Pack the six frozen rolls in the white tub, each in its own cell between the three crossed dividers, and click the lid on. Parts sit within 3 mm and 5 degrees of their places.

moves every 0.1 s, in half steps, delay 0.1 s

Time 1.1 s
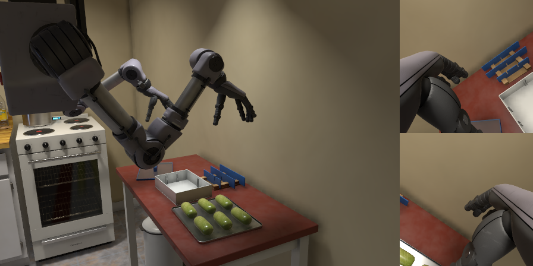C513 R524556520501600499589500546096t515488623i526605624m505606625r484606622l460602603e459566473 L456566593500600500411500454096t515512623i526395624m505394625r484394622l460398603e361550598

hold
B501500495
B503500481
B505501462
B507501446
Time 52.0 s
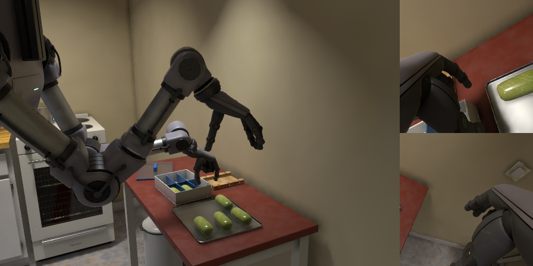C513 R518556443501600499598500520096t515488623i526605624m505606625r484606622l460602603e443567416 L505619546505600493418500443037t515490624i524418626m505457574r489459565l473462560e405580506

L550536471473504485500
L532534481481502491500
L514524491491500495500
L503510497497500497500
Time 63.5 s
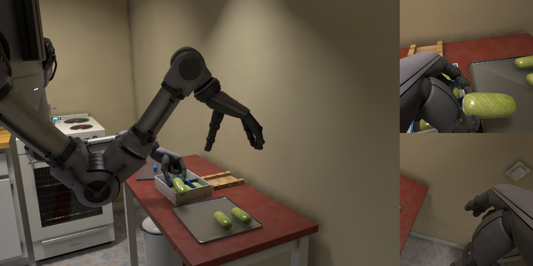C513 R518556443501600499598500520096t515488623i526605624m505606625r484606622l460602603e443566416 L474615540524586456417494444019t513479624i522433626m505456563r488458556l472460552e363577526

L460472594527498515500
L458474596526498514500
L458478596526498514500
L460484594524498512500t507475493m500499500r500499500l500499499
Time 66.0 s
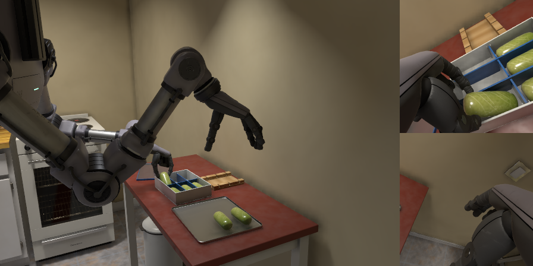C513 R518556443501600499598500520096t515488623i526605624m505606625r484606622l460602603e443566416 L458624578505599491419499442020t515479624i522433626m505455563r488457556l472459551e357564546

L500498503t500501500i500499500
hold
Lt500501500i500499500
L501498499
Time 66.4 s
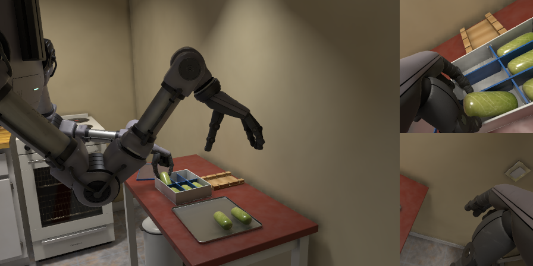C513 R518556443501600499598500520096t515488623i526605624m505606625r484606622l460602603e443566416 L458624579505599491419499442023t515481624i522431626m505455563r488457556l472459551e357563546

L504482493497500500500t500503500i500498500
L512468484496500499500t501506500i501492500m500501503r500501503l500501502
L529466461491502495500t501508500i501489500m500502507r500501505l501502505
L547474437486502492500t500507500i501490500m500502507r500501505l501503505
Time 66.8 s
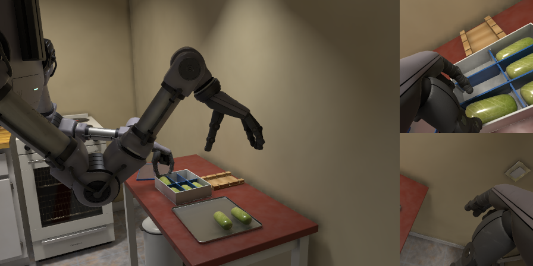C513 R518556443501600499598500520096t515488623i526605624m505606625r484606622l460602603e443566416 L459620578505599489419498442027t515484625i523428626m505455563r488457556l472460551e357562548

L559486421483502492500t500503500m500501507r500501505l501502506
L565492418480502492500m500500505r500501505
L565498415479504491500r500501504l500500503
L563500417479504488500r500501503
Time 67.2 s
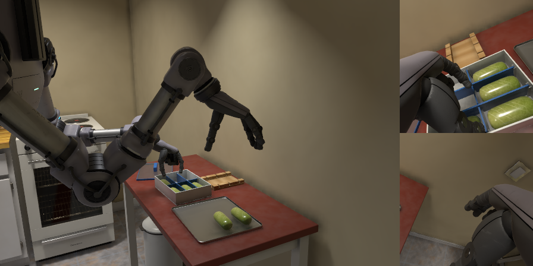C513 R518556443501600499598500520096t515488623i526605624m505606625r484606622l460602603e443567416 L470617563511597478418496443037t515490625i524418626m505457572r489459563l473463558e364571539

L562506418479504488500
L562508418476502488500
L562510418476502488500
L563510417476502488500m500500501
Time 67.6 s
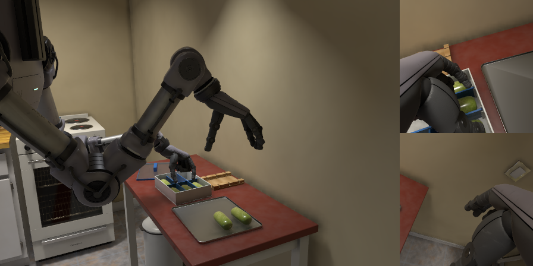C513 R518556443501600499598500520096t515488623i526605624m505606625r484606622l460602603e443566416 L483617545517591463416494446037t515489625i524418626m505457574r489460566l473462559e375579526

L563514417477504489500
L563514419479504488500
L562516421480502489500
L560520419480502489500
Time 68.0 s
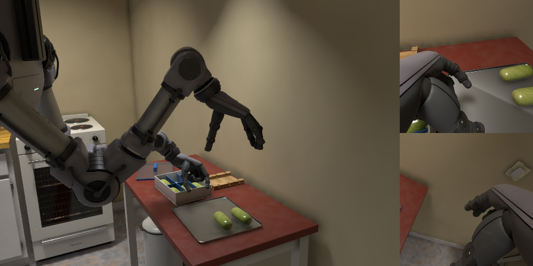C513 R518556443501600499598500520096t515488623i526605624m505606625r484606622l460602603e443566416 L496619527523582448414492449037t515489625i524418626m505457574r489460566l473462559e386583513

L558522422481502491500
L555526428483502492500
L541526445489502495500
L526524464493500496500
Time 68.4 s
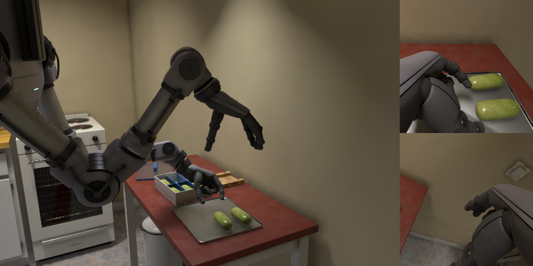C513 R518556443501600499598500520096t515488623i526605624m505606625r484606622l460602603e443566416 L508624510528572437413491452037t515489625i524418626m505457575r489460566l473462559e396583502

L511516486
hold
hold
hold
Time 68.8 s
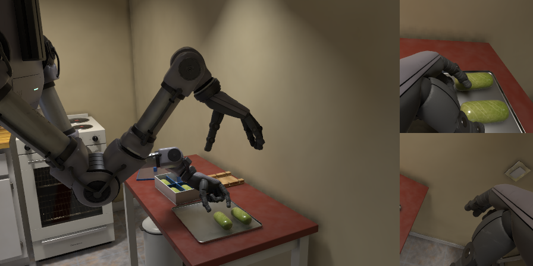C513 R518556443501600499598500520096t515488623i526605624m505606625r484606622l460602603e443566416 L512627505529570434413491452037t515489625i524418626m505457575r489460566l473462559e400582499

hold
hold
L499510499t500498500i500503500
L499522499t500496500i500505500
L499528499
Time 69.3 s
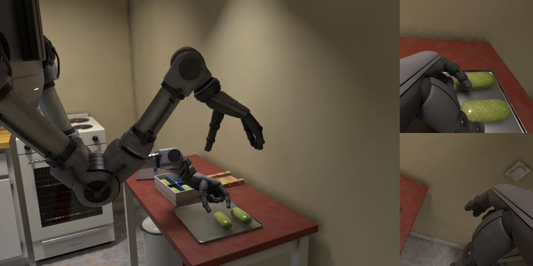C513 R518556443501600499598500520096t515488623i526605624m505606625r484606622l460602603e443566416 L512628505529570435413491452035t515489625i524419626m505457575r489460566l473462559e400582499

L499530501t500497500i500505500
L500524503t500497500i500506500
L500518500t500497500i500506500
L500508500t500496500i500506500
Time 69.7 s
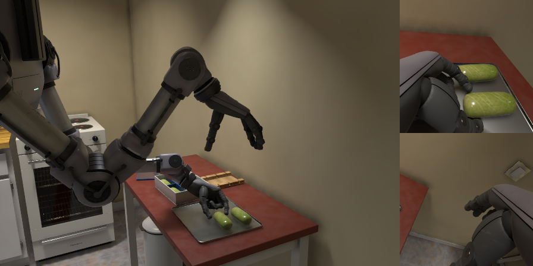C513 R518556443501600499598500520096t515488623i526605624m505606625r484606622l460602603e443566416 L512634505529570434413491452028t515485625i523426626m505457575r489460566l473462559e400582499

L500504500t500496500i500506500
Lt500495500i500506500
Lt500495500i500507500
Lt500494499i499506498m500500499
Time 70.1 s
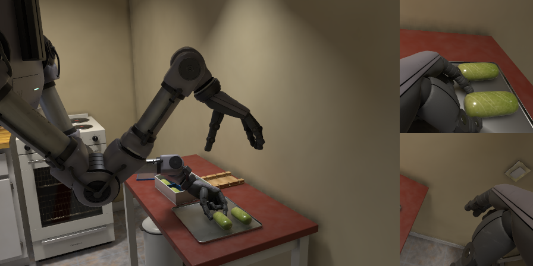C513 R518556443501600499598500520096t515488623i526605624m505606625r484606622l460602603e443566416 L512635505529570435413491452022t515482625i522432626m505457575r489460566l473462559e401582499

Lt501485497i499515495m500500497r500500497l500500498
Lt502476494i498523491
Lt502475493i498523491m500500497r500500497l500500497
L499496501t503474493i498525491m500500497r500500497
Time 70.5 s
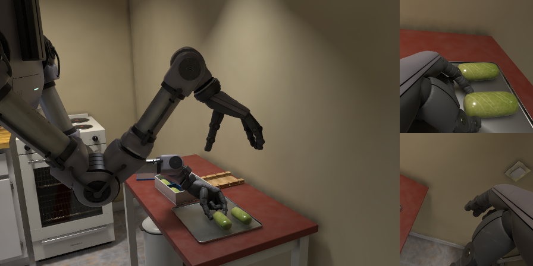C513 R518556443501600499598500520096t515488623i526605624m505606625r484606622l460602603e443566416 L512635505529570435413491452020t514480624i522433626m505457572r489460563l473462557e401582499

L496482507m500500497r500500497l500500498
L491464519504500501500t505475494m500500497l500500498
L478452543509498503500t506475493m500500497r500500497l500500498
L463450564511498505500
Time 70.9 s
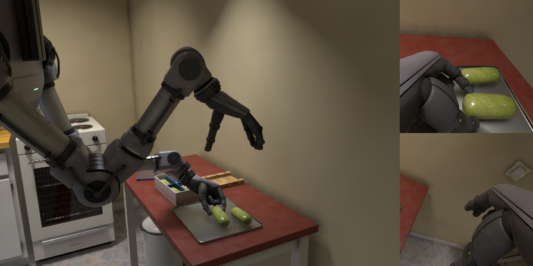C513 R518556443501600499598500520096t515488623i526605624m505606625r484606622l460602603e443567416 L510630508528571436413492452019t512479624i522433626m505457568r489460560l473462555e399582500

L455454582513498507500t507475493m500500497r500499497l500499498
L452458587514498508500
L451462589514496508500i498525490m500500497r500499498l500499498
L451468589516496507500
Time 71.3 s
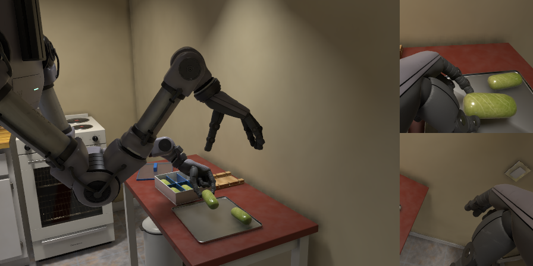C513 R518556443501600499598500520096t515488623i526605624m505606625r484606622l460602603e443566416 L501621525526579444414492449019t513479624i522433626m505457565r488459557l473462553e391583510

L450470590517496508500
L451472592519496509500m500499499r500498499l500499499
L451474589519496509500
L451474589517496508500
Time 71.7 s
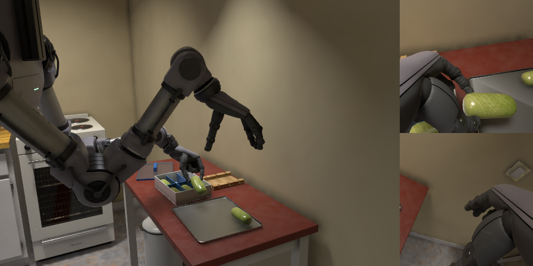C513 R518556443501600499598500520096t515488623i526605624m505606625r484606622l460602603e443566416 L491615544523587455416494446019t514479624i522433626m505456563r488458556l472461551e382579525

L450478590517496508500
L450478593517496508500
L450482593517496508500
L450484593517496508500
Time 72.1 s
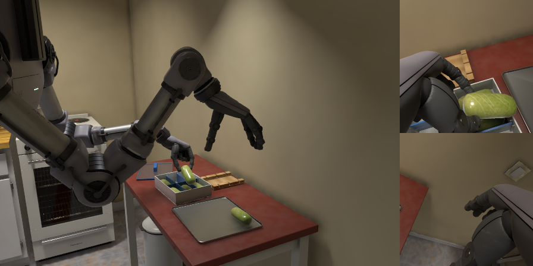C513 R518556443501600499598500520096t515488623i526605624m505606625r484606622l460602603e443566416 L480611564519593467418496443020t514479624i522433626m505456563r488457555l472460551e373571540

L452488587514496508500
L454494583513496507500
L463504564510498504500
L476510543t507475493m500499500l500499500
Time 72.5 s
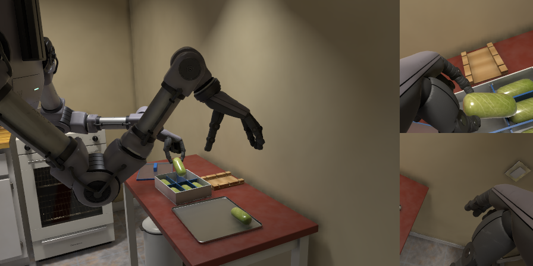C513 R518556443501600499598500520096t515488623i526605624m505606625r484606622l460602603e443566416 L471609582515596477420498440020t514479624i522433626m505456563r488457555l472460551e365559554

L489508520501500501500
hold
hold
hold
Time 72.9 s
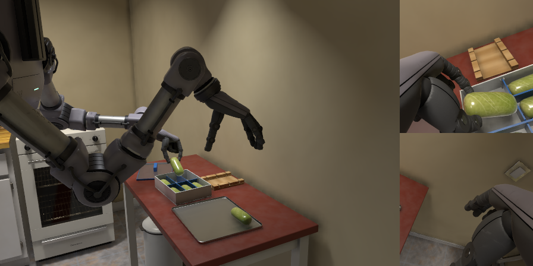C513 R518556443501600499598500520096t515488623i526605624m505606625r484606622l460602603e443566416 L468610586514597479420498440020t516480624i522433626m505455563r488457555l472459551e363556557

L500500500
hold
L500502500503500503500t503475493
L501504499507502504500
L503504497509502505500
L501506499507502507500
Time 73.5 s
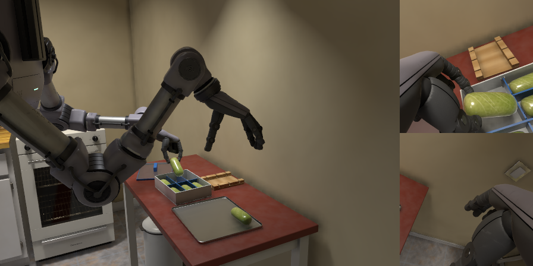C513 R518556443501600499598500520096t515488623i526605624m505606625r484606622l460602603e443566416 L468611586512597481420498441020t515480624i522433626m505455563r488457555l472459551e364557556

L501518499506502506500
L499534499
L499546499
L500548500
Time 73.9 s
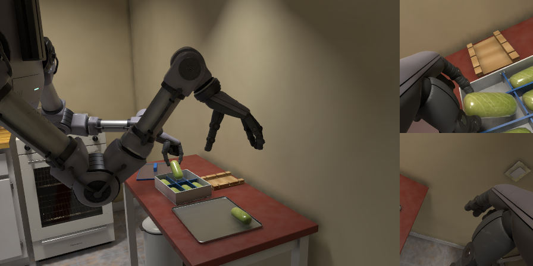C513 R518556443501600499598500520096t515488623i526605624m505606625r484606622l460602603e443566416 L468615585508598485419498442020t515480624i522433626m505455563r488457555l472459551e366561552

L501544501
L500534500
L500520500
hold
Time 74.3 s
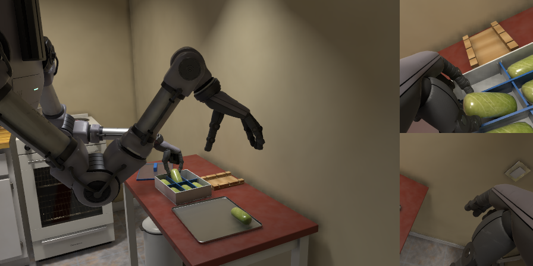C513 R518556443501600499598500520096t515488623i526605624m505606625r484606622l460602603e443566416 L468624585509598485419498442020t515480624i522433626m505455563r488457555l472459551e369566547

hold
hold
L499500501t503487498i499513496
L500500503t499500500i500501500
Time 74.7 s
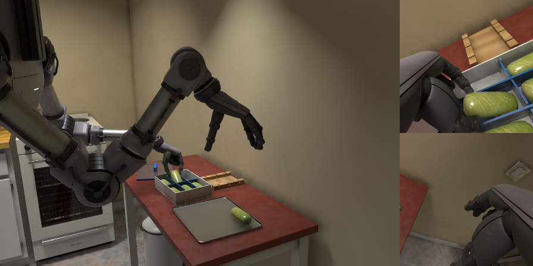C513 R518556443501600499598500520096t515488623i526605624m505606625r484606622l460602603e443566416 L468625585509598485419498442020t515480624i522433626m505455563r488457555l472459551e369566546

Lt500501500i500499500
hold
Lt501500500i500499500
L500496500t500501500
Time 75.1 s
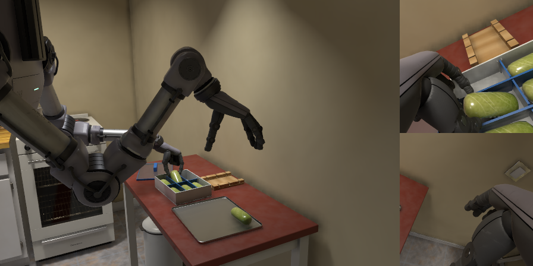C513 R518556443501600499598500520096t515488623i526605624m505606625r484606622l460602603e443566416 L468625586509598485419498442024t514482624i522431626m505455563r488457555l472459551e369566547

L504482493t500504500i500495500m500500501
L512468484497500497500t500508499i501489499m500501505r500502505l500502504
L532466461493500496500t500509500i501488500m500500506r500501505l500501504
L552472437487500493500t501506500m500500506r500501505l500501504
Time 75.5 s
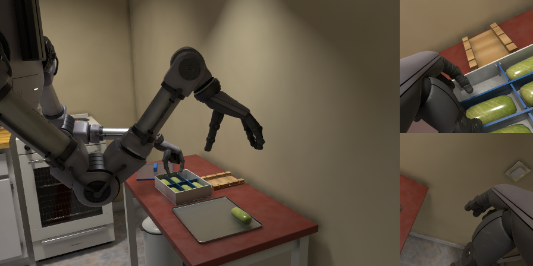C513 R518556443501600499598500520096t515488623i526605624m505606625r484606622l460602603e443566416 L469621584509598484419498442029t514485624i523427626m505455564r488457556l472460552e369566547

L565484421484500490500t500501500m500500506r500501505l500501504
L566492419484500490500m500501505r500501505l500501504
L566498419483500492500t500498500r500501504l500501503
L570500415480500489500m500501502l500501502
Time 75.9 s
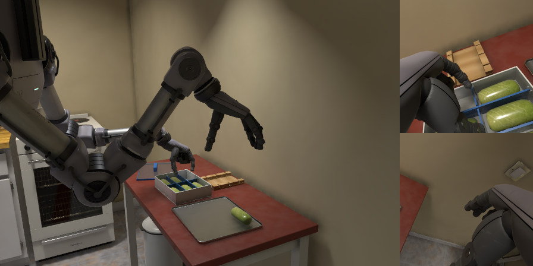C513 R518556443501600499598500520096t515488623i526605624m505606625r484606622l460602603e443566416 L481617570515596475419497442038t515490624i524418626m505456572r489459563l473462557e377572539

L566504416480498489500r500501501
L566506416480498489500
L566508419480500489500
L567510418481500488500
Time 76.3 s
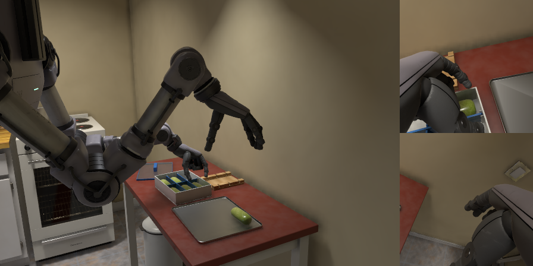C513 R518556443501600499598500520096t515488623i526605624m505606625r484606622l460602603e443566416 L495618551522590462419495441036t515489624i524418626m505457574r489460566l473463559e388578526

L567512418481500488500
L567514415480500489500
L566516419481498491500
L566518419483498489500
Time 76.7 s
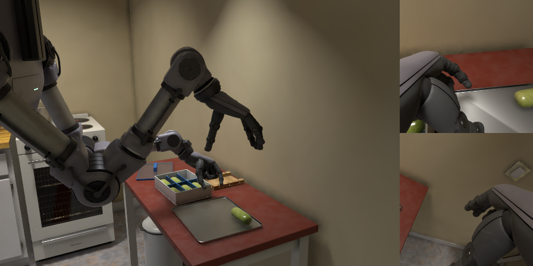C513 R518556443501600499598500520096t515488623i526605624m505606625r484606622l460602603e443566416 L509620534528582450418493443036t515489624i524418626m505457574r489460566l473463559e399580514

L563522419484500490500
L556524429486500492500
L544524448490498493500
L528524465
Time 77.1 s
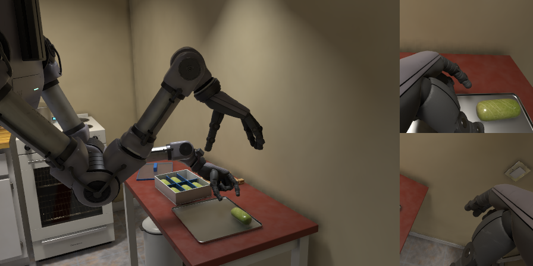C513 R518556443501600499598500520096t515488623i526605624m505606625r484606622l460602603e443566416 L523624517534573441418492443036t515489624i524418626m505457574r489460566l473463559e410579503

L514516483497500497500
hold
L499500501500500500500
L499500501
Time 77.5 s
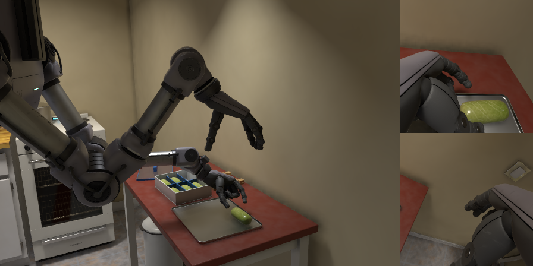C513 R518556443501600499598500520096t515488623i526605624m505606625r484606622l460602603e443566416 L527627512535570439418492443036t515489624i524418626m505457574r489460566l473463559e413577501

hold
L500502500t500499500i500501499
L500510500t500496500i499504499
L500520500i499505500
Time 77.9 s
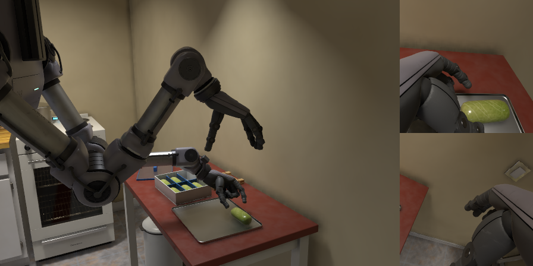C513 R518556443501600499598500520096t515488623i526605624m505606625r484606622l460602603e443566416 L526627513535571439418492443035t515489624i524419626m505457574r489460566l473463559e413577501

L500528500t500496500i499505500
L500530500t500496500i499504500
L500526500i499505500
L500518500t500497500i500505500
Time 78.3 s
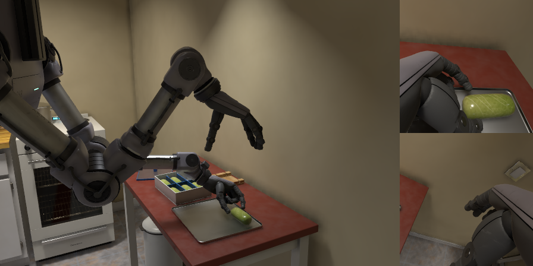C513 R518556443501600499598500520096t515488623i526605624m505606625r484606622l460602603e443566416 L527633512535571439418492443028t515484624i523425625m505457574r489460566l473463559e415577501

L500508500t500496500i500504500
Lt500496500i500505500
Lt500496500i500505500
Lt500501500i500501500
Lt501491499i500508498m500500499r500500499l500500499
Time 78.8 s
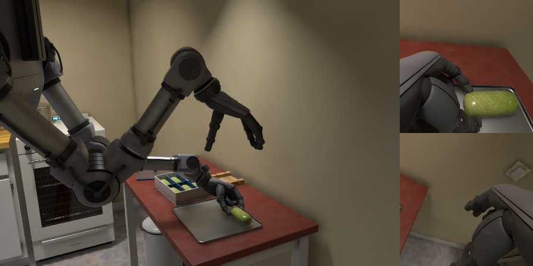C513 R518556443501600499598500520096t515488623i526605624m505606625r484606622l460602603e443566416 L527634512535571439418492443022t515480624i522430626m505457574r489460566l473463559e415576501

Lt502482496i499516495m500500497r500500497l500500498
Lt502475493i498522492l500500497
Lm500500497r500500497
L499498501t503476494i498524492m500500497r500500497l500500498
L496482507501500501500m500500497l500500498
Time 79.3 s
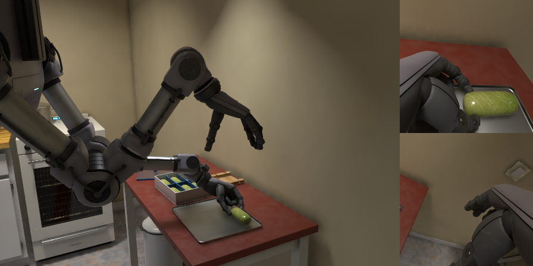C513 R518556443501600499598500520096t515488623i526605624m505606625r484606622l460602603e443566416 L527634512535571439418492443018t514478624i522431625m505457571r489460563l473463557e415576501

L489464517504500501500m500500497r500500497l500500498
L476452543510500504500t505476494m500500497r500499497l500500498
L462448566513500507500
L452452582516500510500t506476494m500500497r500499498l500499498
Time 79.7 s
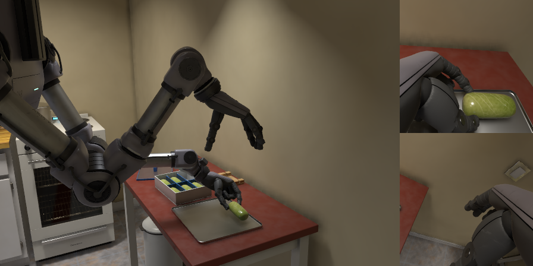C513 R518556443501600499598500520096t515488623i526605624m505606625r484606622l460602603e443566416 L524628516534573441418492443018t512478624i522432625m505456567r489460559l473463554e412578502

L450456585516500510500
L447462585517500511500m500500497r500499498l500499498
L448466586519500509500
L447468588520500511500
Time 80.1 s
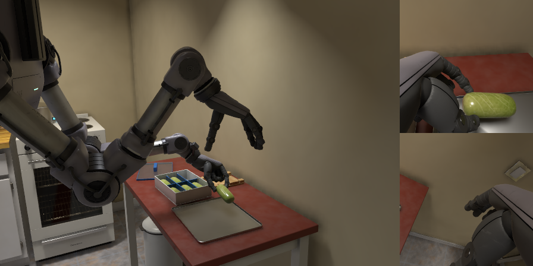C513 R518556443501600499598500520096t515488623i526605624m505606625r484606622l460602603e443566416 L513620534529582451419494441018t513478624i522432625m505456564r488459557l473462552e403579513

L448470586520500511500m500499499r500499499l500499499
L450472587520500511500
L448474589520502511500
L445476589519500512500
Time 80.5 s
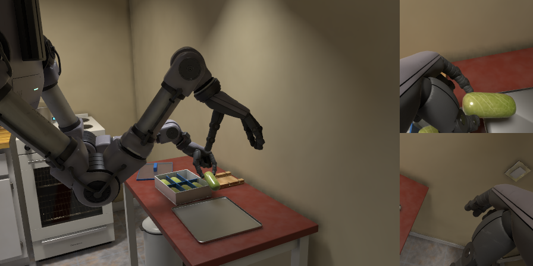C513 R518556443501600499598500520096t515488623i526605624m505606625r484606622l460602603e443566416 L503614552523590463420496441019t513478624i522432625m505456563r488457555l472461551e396577525

L445478589519500512500
L444480590520500511500
L447482590519500509500t506476493l500499500
L448488586516500510500
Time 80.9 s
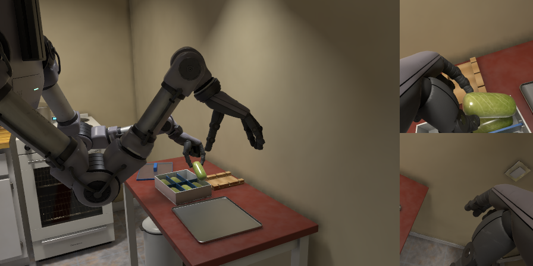C513 R518556443501600499598500520096t515488623i526605624m505606625r484606622l460602603e443567416 L491609572515596476420498440019t513478624i522432625m505455562r488457555l472461551e388572539

L450492582514500508500
L460502565511500505500
L474510542507500504500
L489510520
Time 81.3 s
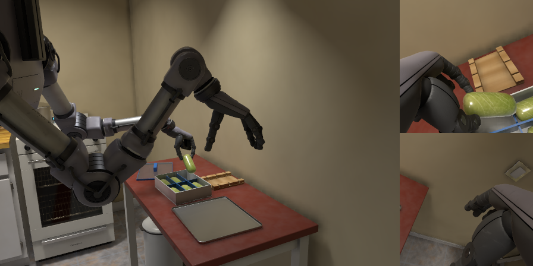C513 R518556443501600499598500520096t515488623i526605624m505606625r484606622l460602603e443566416 L481608589510599487420500440019t514478624i522432626m505455562r488457555l472460551e381565549

hold
hold
hold
hold
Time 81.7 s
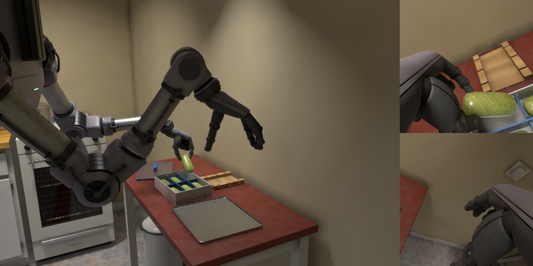C513 R518556443501600499598500520096t515488623i526605624m505606625r484606622l460602603e443566416 L480609591509599488420500440019t514478624i522431626m505455562r488457555l472460551e380564550

hold
L500502497504500501500
L500504497509500503500
L500514497510498504500
L501524499509498505500
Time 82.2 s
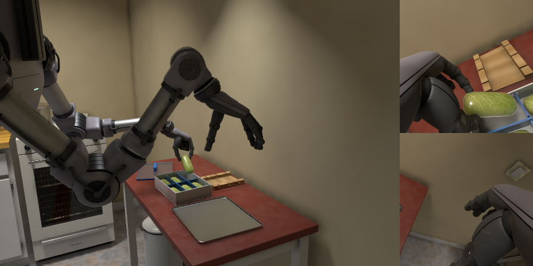C513 R518556443501600499598500520096t515488623i526605624m505606625r484606622l460602603e443566416 L479610591508599491420501440019t514478624i522431626m505455562r488457555l472460551e380565549

L500542497506500503500
L500554497
L499554499
L501544501
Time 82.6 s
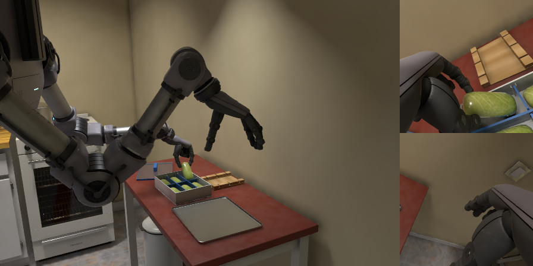C513 R518556443501600499598500520096t515488623i526605624m505606625r484606622l460602603e443566416 L479619591506600495420502440019t514478624i522431626m505455562r488457555l472460551e383569544

L501522501
L500510500
hold
hold
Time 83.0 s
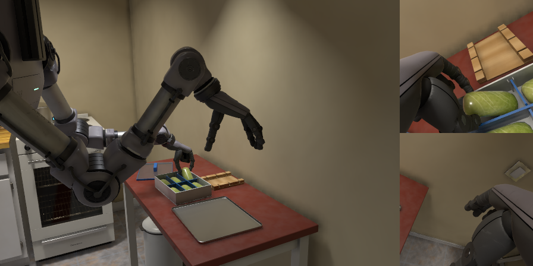C513 R518556443501600499598500520096t515488623i526605624m505606625r484606622l460602603e443566416 L480624591506600495420502440019t515478624i522431626m505455562r488457555l472460551e384570541

L499500501t504482496i498519494
L499498504t501494499i499506499
Lt500501500i500499500
hold
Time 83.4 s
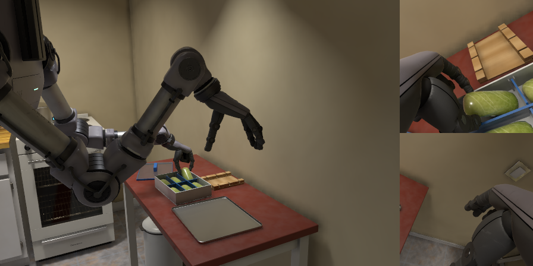C513 R518556443501600499598500520096t515488623i526605624m505606625r484606622l460602603e443566416 L479624591506600495420502440020t515479624i522431626m505455562r488457555l472460551e384570541

Li500499500
L500498500t500501500
L496482499497502500500t500503500i500498500
L489464500496502499500t500506500i500493500m500501503r500501503l500501502
L462450505493506496500t501509500i501490500m500501507r500501505l500501504
